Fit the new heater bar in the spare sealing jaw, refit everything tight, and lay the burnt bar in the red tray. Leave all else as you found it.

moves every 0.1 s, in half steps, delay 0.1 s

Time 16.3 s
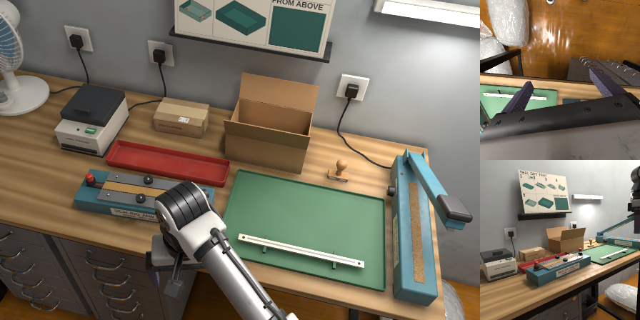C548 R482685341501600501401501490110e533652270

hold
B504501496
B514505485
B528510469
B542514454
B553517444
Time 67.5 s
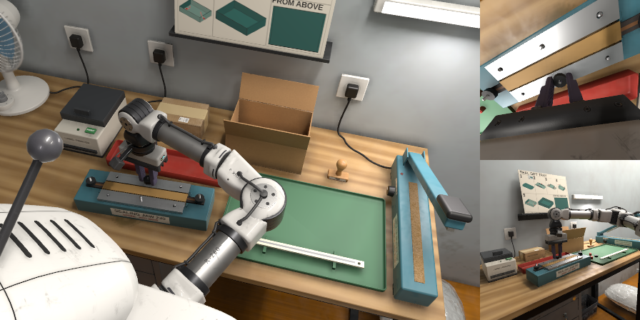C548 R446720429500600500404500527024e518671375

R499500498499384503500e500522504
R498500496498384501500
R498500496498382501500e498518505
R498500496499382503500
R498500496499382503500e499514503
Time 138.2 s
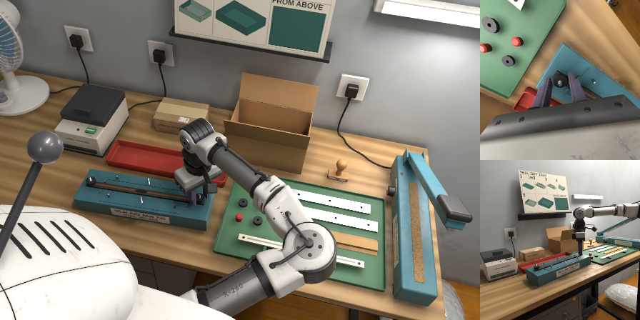C548 R481721416500600500415500447032e537663344

R500500500499620498500e497490499
R500500500499620498500
R500500500500620500500e500500500
R500498500500620500500e502504499
R500500500500618500500
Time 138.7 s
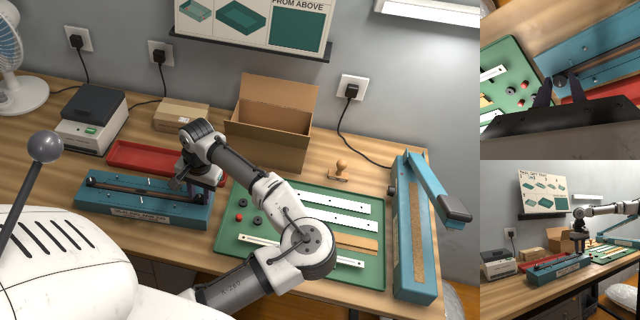C548 R482721416500600500411500547032e536658343

R500502500500618500500e500502500
R500500500501620497500e502502499
R500500500499620498500
R500500500500620500500e498496501
R500500500500620500500e501498497
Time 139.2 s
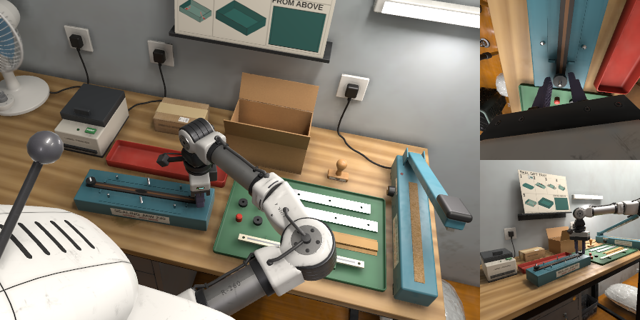C548 R482721416500600500495500600032e536659343

R500500500502612499500
R500500500500574500500
R500498500500532500500
R500500500
hold
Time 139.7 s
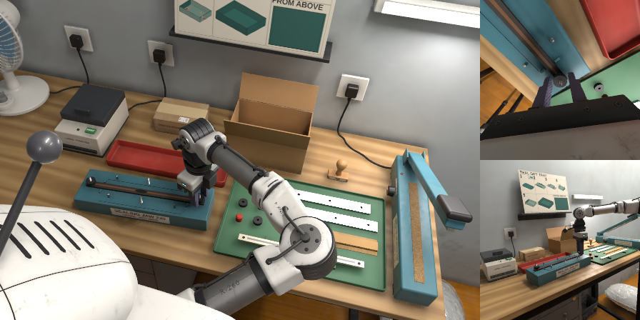C548 R482721416500600500556500583032e536657343

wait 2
R500500500500498500484
R500500500500490500500
R500500500500452500500
R500500500500410500500e507526505
R500500500500386500500
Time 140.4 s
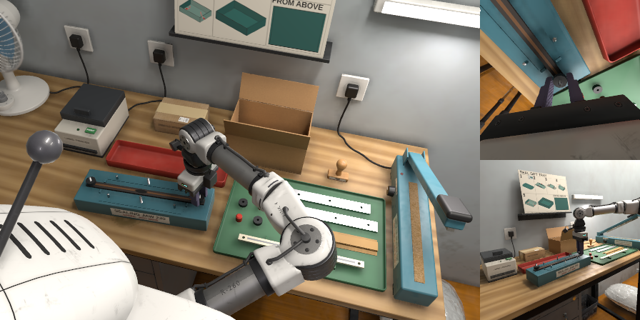C548 R482721416500600500545500589025e536658343

R500500500500382500500e506532508
R500500500500380500500
R500500500499380503500e505530506
R500500500499380503500
R500500500500380500500e504528507
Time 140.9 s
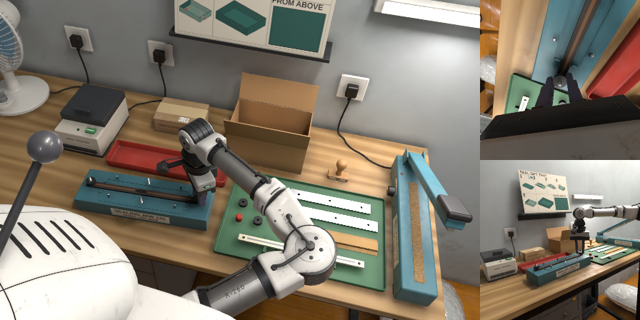C548 R482721416501600500448500586024e538667345

R500500500500380500500
R500500500500380500500e503524505
R500500500498380501500
R500500500499380503500e502522504
R500500500499382503500
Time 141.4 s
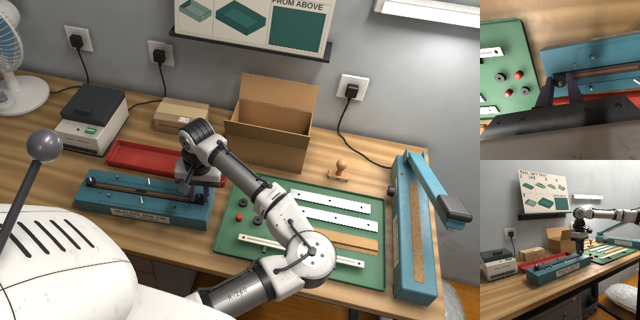C548 R482721416501600500400501499024e539674346

R498500501501382502500e502524504
R498500501501380502500e500518504
R498500501501380502500e499490498
R500500500501380502500e500488496
R500500500501380502500
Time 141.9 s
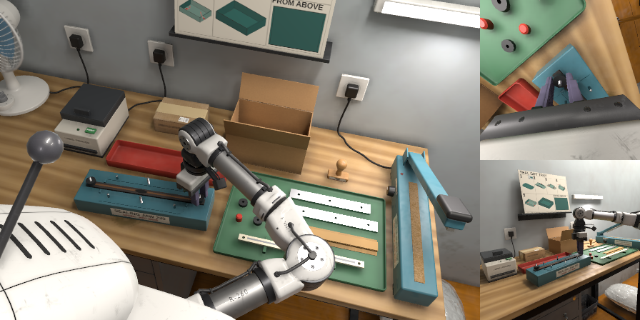C548 R482721416501600500450500414024e539677347

R500500500498380501500e500514504
R498500501498380501500e500494500
R498500501500380500500e500480496
R500500500500380500500
R500500500499382503500e501514502
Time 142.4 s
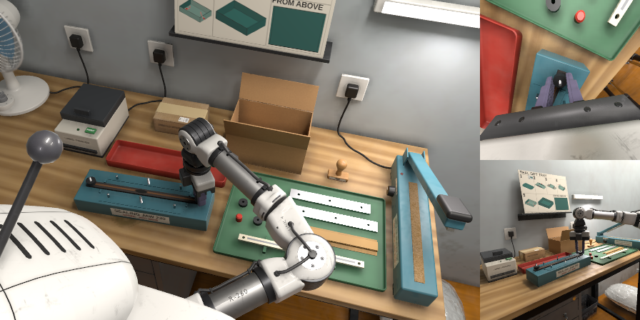C548 R482721416501600500549500413024e539676347

R500500500499382503500
R498500501500380500500e501492497
R498500501500380500500e500480496
R498500501501380502500
R500500500501388502510e501516502
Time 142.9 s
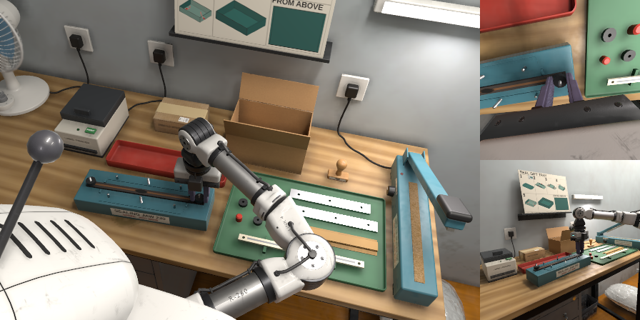C548 R482721416501600500600499497024e539676347

R500500500501424502508
R500500500500474500500
R500500500498536501500
R500500500500584500500e500484496
R500500500500608500500
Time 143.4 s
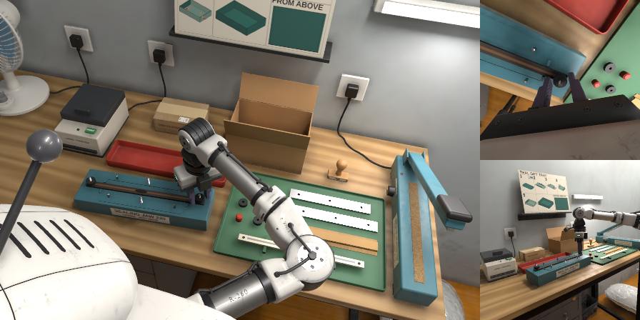C548 R482721416501600500591500541032e539678347

R500500500500612500500e499474494
R500500500500612500500
R500498500499614498500e499474494
R499500498499614498500e497474495
R500500500500614500500
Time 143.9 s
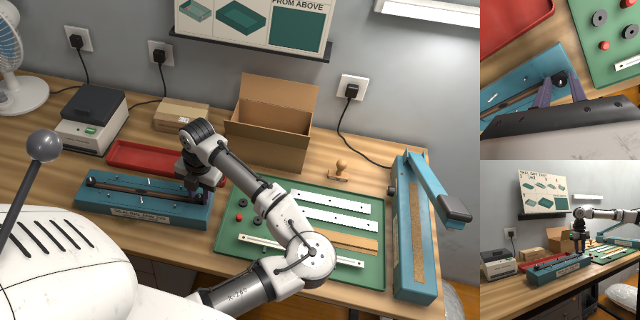C548 R481721416500600500586500449032e539673346

R500500500500612500500e496470493
R500500500500612500500
R500500500499612498500
R500500500499612498500e495470494
R500500500499612498500
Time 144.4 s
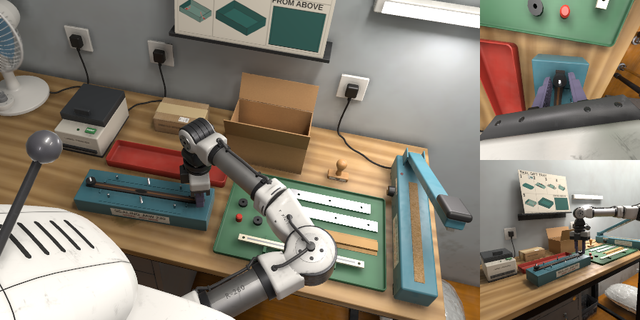C548 R481721416500600500505500400032e538666344

R500498500500614500500e492464493
R500498500500614500500
R500500500500606500484
R500500500500568500500e499496498
R500500500500520500500
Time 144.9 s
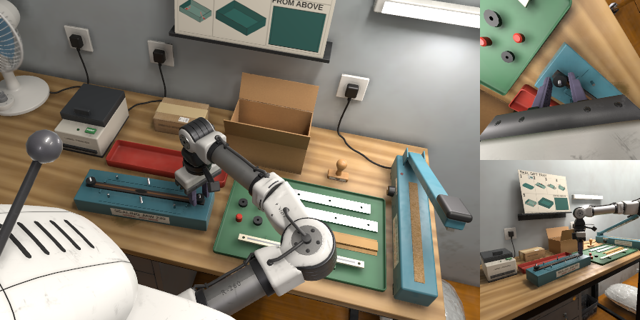C548 R481721416500600500421500439032e536658343

R500500500500460500500
R500500500500416500500e507526505
R500500500500392500500
R500500500500386500500e507530505
R500500500501386502490
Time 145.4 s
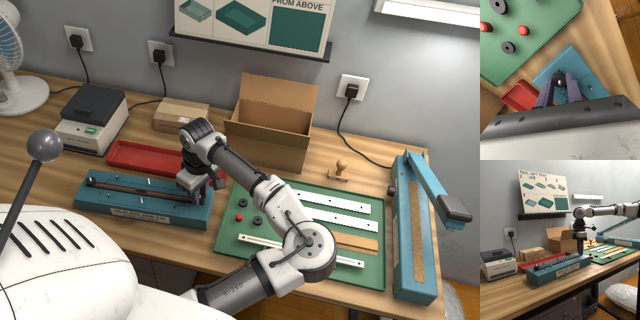C548 R482721416501600500447500415024e538663344

R498500501501388502500e504526504
R500500500500388500500
R500500500500388500500e503524505
R500500500498388501500
R500500500499388503500e504524503
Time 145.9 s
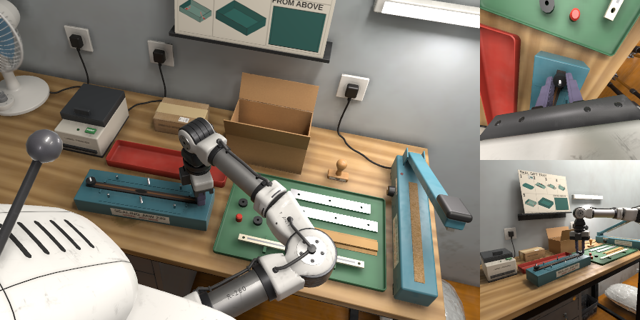C548 R482721416501600500540500408024e539670345

R498500501501388502500
R500500500500388500500e499518507
R499498498500388500500
R500498500500388500500e500516504
R500498500501388502500
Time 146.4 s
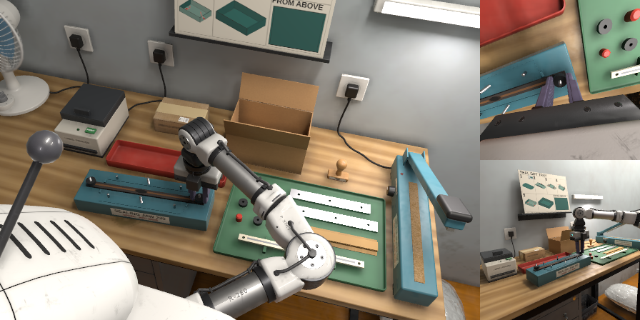C548 R482720416501600500598499482024e539676347

R500498500500396500500e500516504
R500498500500432500500
R498498501500470500500
hold
R500500500
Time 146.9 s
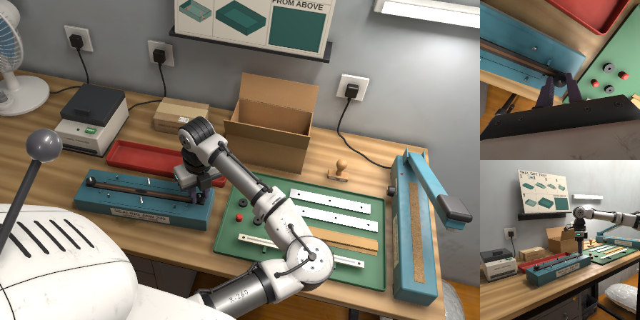C548 R482720416501600500587499549024e539680348

hold
R500494500
R500482500
R500462500
R504442500e495456498
R528438502500524500500e497426477
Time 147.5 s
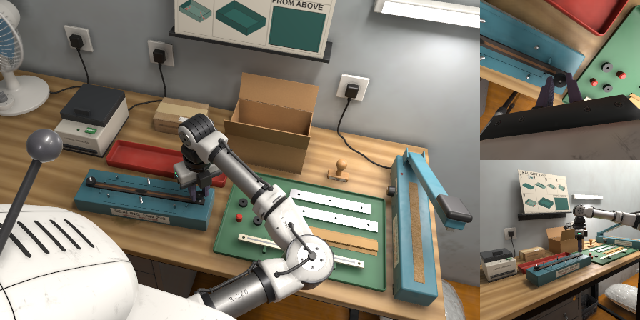C548 R481716416500600500587500549024e539678348

R564450503500564500500e504428455
R591470503500598500500e511454445
R597490505500610500500e512476449
R592500505500612500500e508480458
R588506505499612498500e506482463
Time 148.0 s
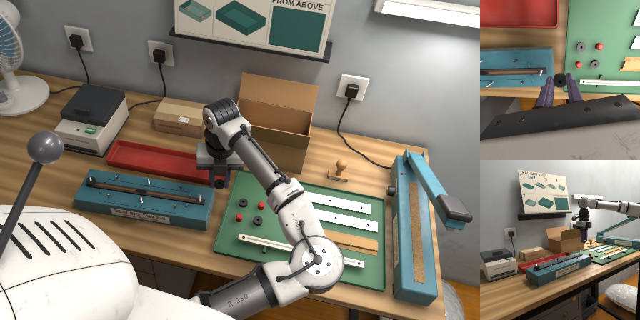C548 R497706417500600500600500494024e540665338

R585512504499612498500e504484469
R582518503499612498500e504488473
R581524504500612500500e504492476
R581530504499612498500
R578540503499612498500
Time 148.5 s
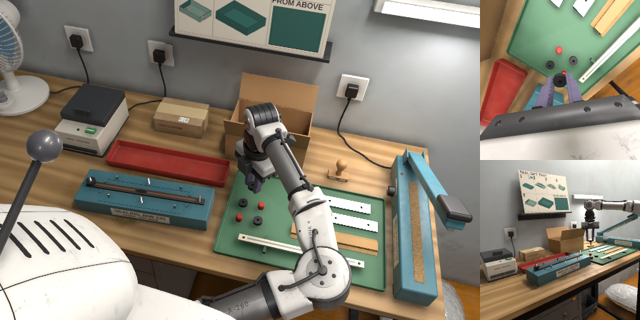C548 R518709418500600500551500414024e541662331

R575552503499612498500
R566566503502604499500
R548578503501586497500
R528580502499556498500e507530496
R512570501500526500500e505526502
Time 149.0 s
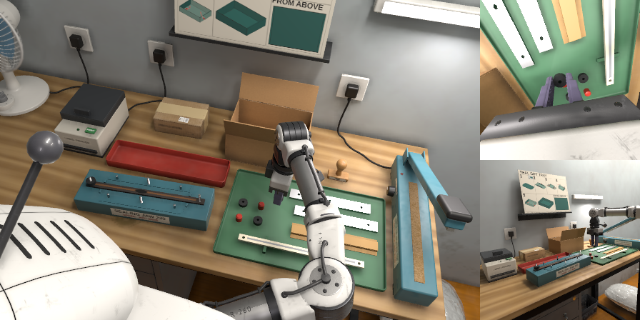C548 R535724419500600500464500407024e544668328

R504552500
R500536500
R498520501500500500500
R500508500
hold
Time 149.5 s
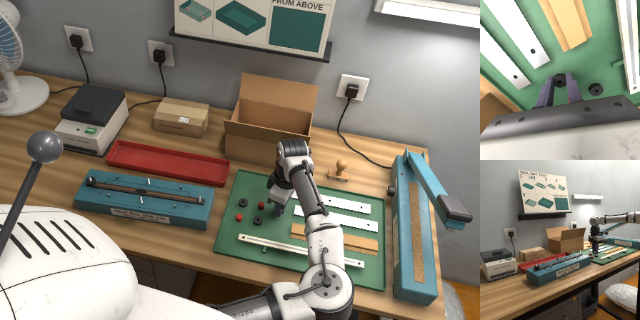C548 R537735419500600500453500412024e544673329

hold
R500504500500500500510
R500502500500500500509
hold
hold
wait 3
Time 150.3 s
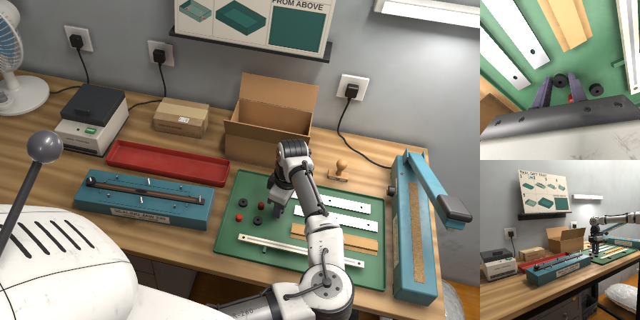C548 R537736419500600500453500412033e545673329

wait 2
R500488500
R497472499
R491448500500506500500
R479432502500516500503e491458504
R451424505500532500500e487448509
R425428506500546500500e483446515
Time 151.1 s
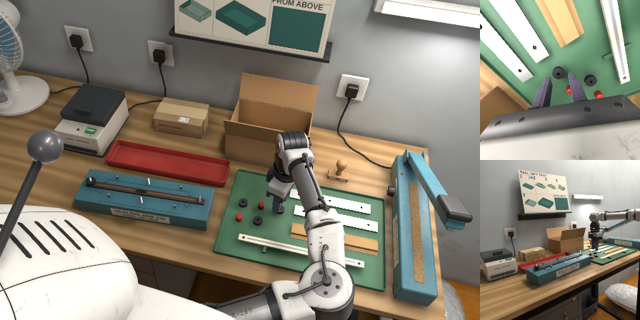C548 R535727419500600500449500414033e544668328

R403440508498558501500e479450521
R394452508498564501500e479456529
R390464508498566501500e484480535
R388470509500568500500e484486539
R386476510500572500500e483494547
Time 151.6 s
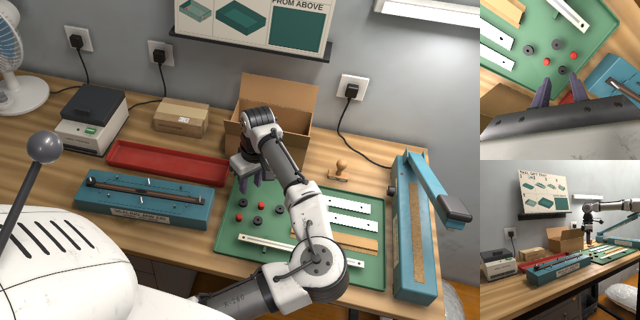C548 R512712421500600500415500448036e539657334

R386478508500576500500e479490551
R386482508498576501500e478500558
R386486508498578501500e472498561
R384488509500578500500e469504567
R384490509500578500500e463500568
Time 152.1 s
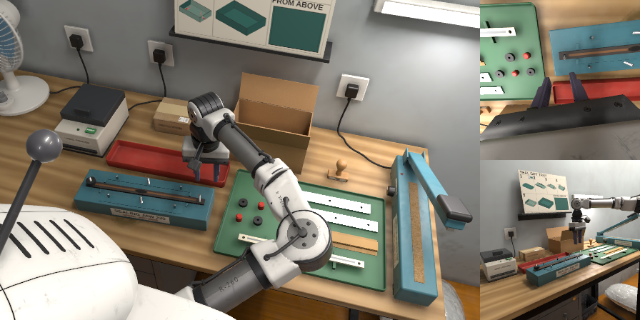C548 R483707423500600500400500510036e533656347

R384494509500578500500e455492567
R384496509500576500500e450498570
R384498509500574500500e446498570
R385498511500574500500e443510573
R386502508500572500500e437504570
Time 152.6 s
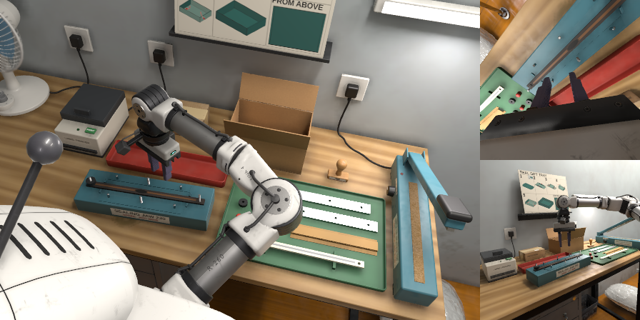C548 R454706424500600500428500569036e522655365

R384506509500568500500e429498565
R384508509500564500500e425506565
R386512508500560500500e423510561
R394516508500550500500
R408520508502538499500
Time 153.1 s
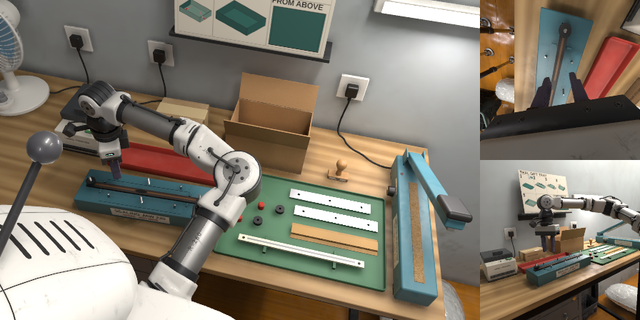C548 R425707426500600499477501597036e503656382

R427522505503520501500
R446526505501508502500
R470524502
R487520500
R497512499
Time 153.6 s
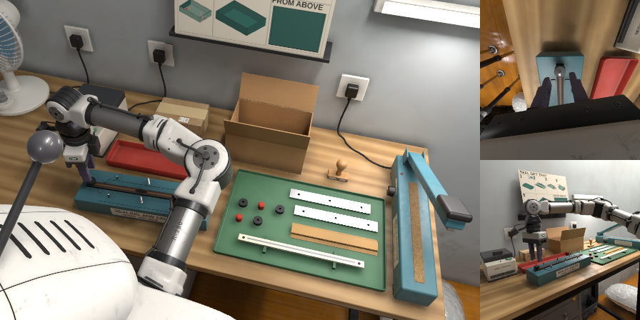C548 R408713427500600499495501600036e490658389

hold
hold
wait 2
R501508502
R501516502
R500528500e501506502
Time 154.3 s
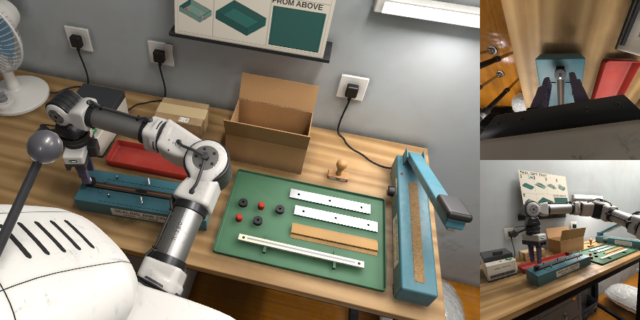C548 R407715427500600500495500600036e490659390

R500532500
R500526500
R500518500500498500483
hold
R500504500502500499500
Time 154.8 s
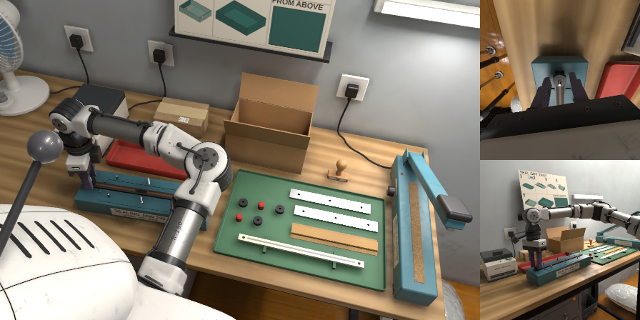C548 R407721427500600500494500600036e490661390

hold
R500500500500502500500
hold
hold
R500500500500500500492
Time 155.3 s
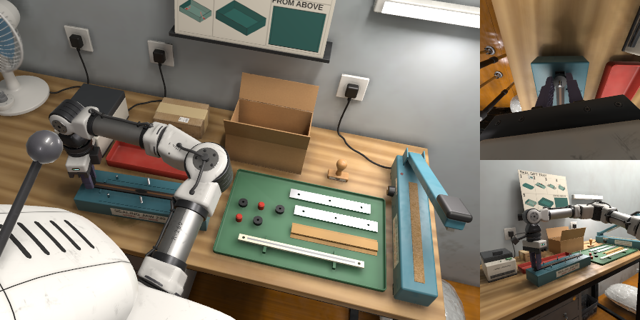C548 R407721427500600500495500600024e490661390

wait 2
R500500500500456500490
R500500500500410500500e503520505
R500500500498384501500
R500500500498384501500e503524505
R500500500499384503500
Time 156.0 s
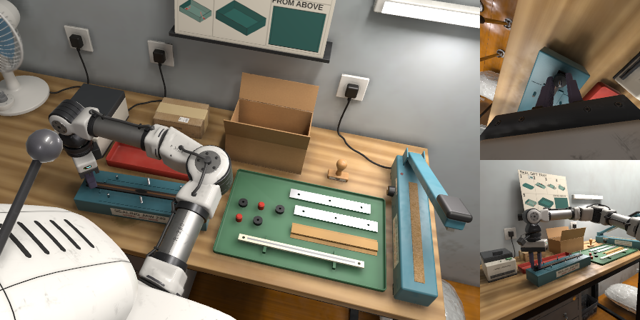C548 R407721427500600500440500580023e491665391

R500500500499384503500e502518504
R500500500498382501500
R500500500500382500500e502518504
R500500500500384500500
R500500500499384503500e497514504
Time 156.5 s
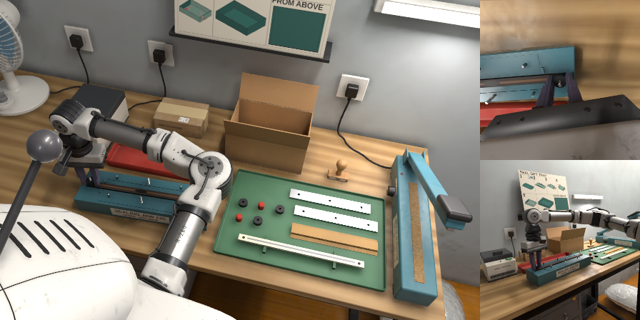C548 R407721427500600500400500491023e491670392

R500500500499384503500
R500500500499382503500
R500500500501382502500e497516504
R500500500499384503500
R500500500499384503500e501512502
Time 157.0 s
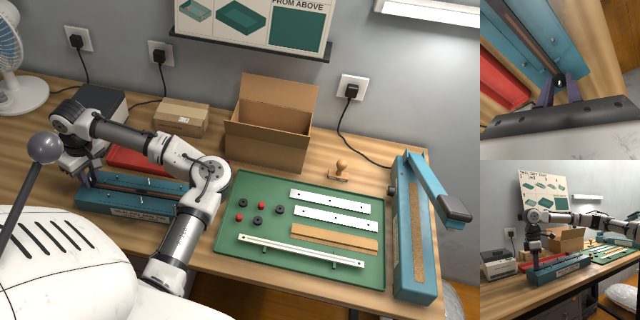C548 R407721427500600500454500411023e491675393

R500500500499384503500
R500500500499382503500e501514502
R500500500498382501500
R500500500498384501500e496508502
R500500500498384501500
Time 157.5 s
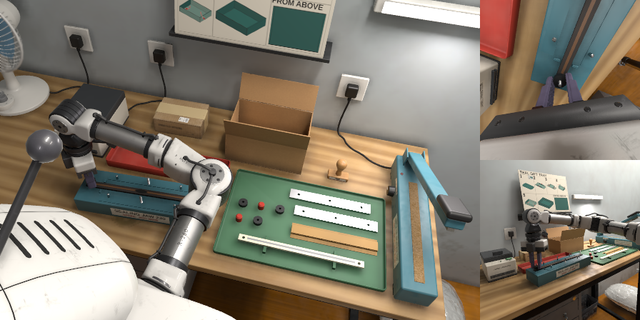C548 R407721427500600500551500414023e491678394

R500500500498384501500e496506502
R500500500498382501500
R500500500499382503500e504492498
R500500500499384503500e501478497
R500500500499384503500
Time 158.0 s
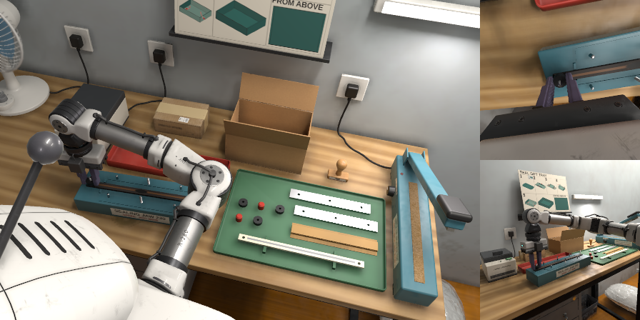C548 R407721427500600500600500498023e490680394

R500500500501384502500e498502501
R500500500499382503500
R500500500499390503510e503510501
R500500500499428503509
R500500500501476502500
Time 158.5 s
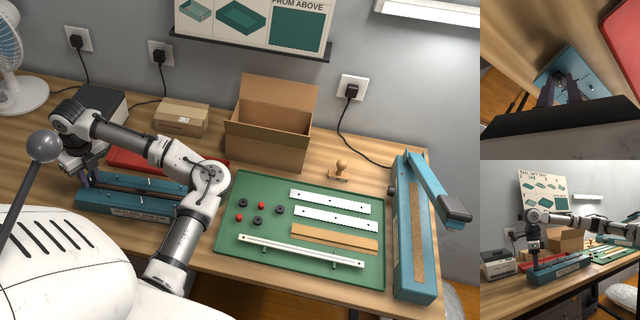C548 R407721427501600500558500581023e490679394

R500500500500538500500
R500498500500588500500e499488498
R500498500500616500500
R500500500500620500500e501484497
R498500501500620500500
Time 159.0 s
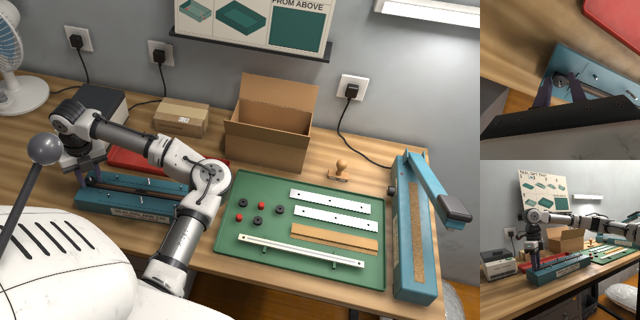C548 R407721427500600500592500539032e491678394

R500500500499620498500
R500500500499620498500e499484498
R500500500499620498500
R500500500502620499500
R500500500502620499500e503484496
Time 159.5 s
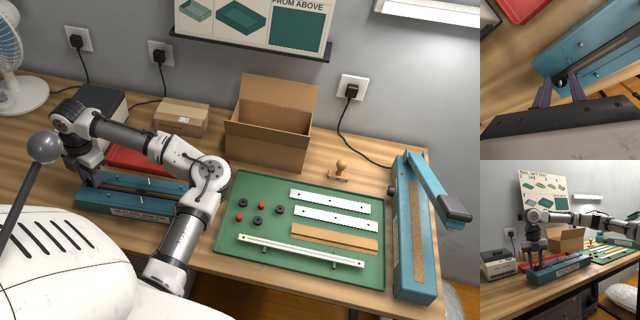C548 R407721427500600499581500441032e491674393

R500500500499620498500
R500498500499620498500e500478496
R500500500500620500500
R500500500500618500500e502476495
R500500500500620500500
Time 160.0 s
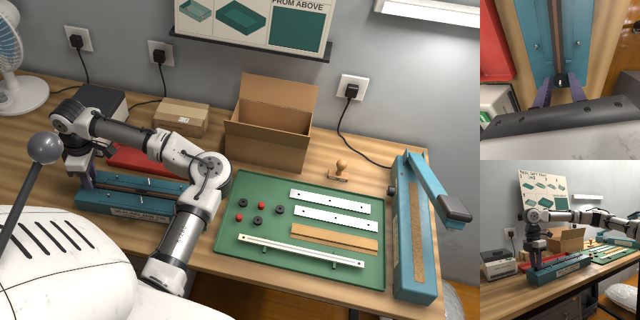C548 R407721427500600500490500401032e491671392

R500500500499620498500e499472494
R500500500499620498500
R500498500499620498500
R500500500500620500500e499476494
R500500500502620499500
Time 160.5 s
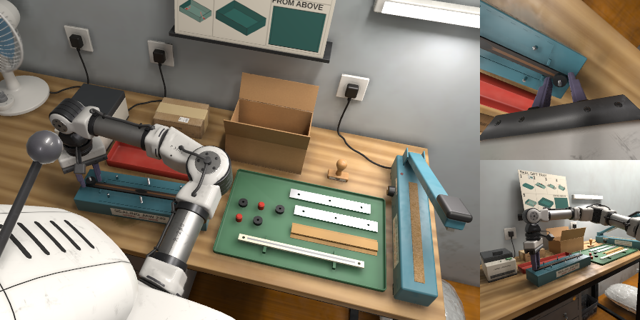C548 R407721427500600499409500458032e491665391

R502500499501620497500e496468491
R500500500500620500500
R501500502500620500500e499494498
R500500500500620500500
R500500500499618498500
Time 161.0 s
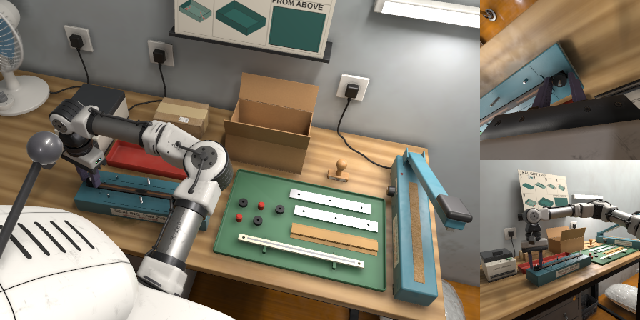C548 R407721427500600500418500557032e490659390

R500500500500618500500
R500498500500620500500e496472491
R500500500500614500500
R500500500499574498500
R500500500500530500500
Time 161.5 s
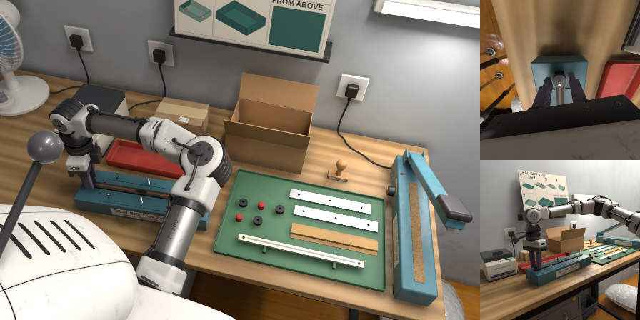C548 R407721427500600500504500600032e489655388

hold
hold
hold
R500502500500498500485
R501502497500490500500
R501502497500452500500e502510504
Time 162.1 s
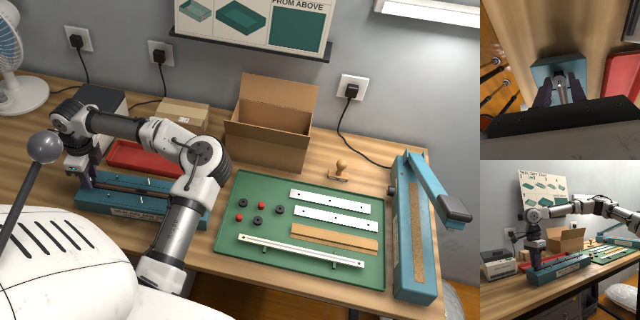C548 R407721427500600500509500600032e489654388

R499502498500412500500
R499502498500386500500e504528509
R499502498500380500500
R499502498498380501500e504530509
R499502498498380501490
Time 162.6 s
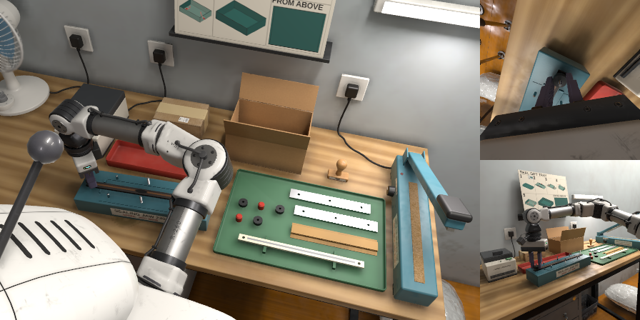C548 R407721427500600500442500581024e490659389

R499502498498380501500e504526507
R499500498498380501500
R499500498498380501500e503524505
R499500498498378501500
R499500498499378503500e502520504
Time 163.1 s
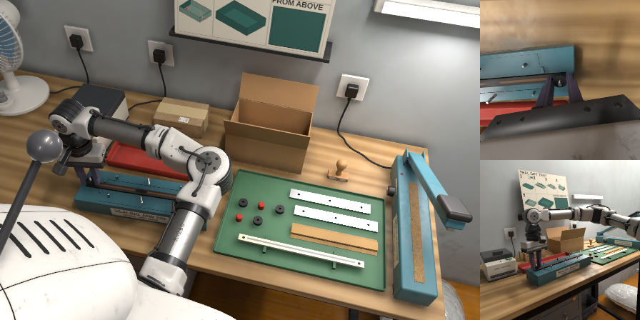C548 R407721427500600500400500492024e491666391

R501500497499380503500
R501500497499380503500e502520504
R501502497498380501500
R501502497498380501500e500520504
R501502497498380501500
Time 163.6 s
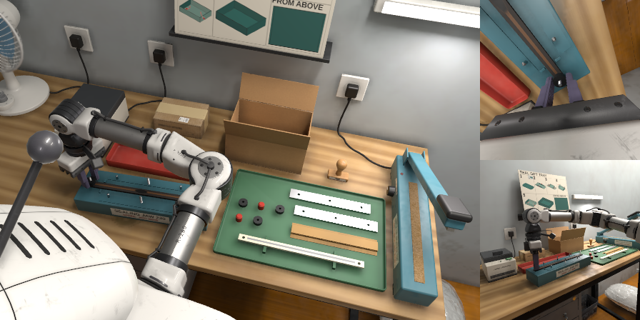C548 R407721427500600500457500410024e491671392

R501502497498380501500e497514504
R501500497498380501500
R501500497498380501500e499516503
R502500499498380501500
R500500500498380501500e499516503
